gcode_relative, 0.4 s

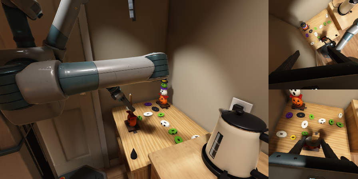R 504 9 159, 56 -5 -83, -8 -100 0, 70. L 613 181 713, 6 -3 -100, -48 -88 0, 128. Base. Camera 253 -659 577, 36 85 -38, 92 -40 -3

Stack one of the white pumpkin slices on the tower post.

T1 G91 G1 X0.1 Y0.7 Z-16.7 A0.0 B-0.1 C0.0 S63.6
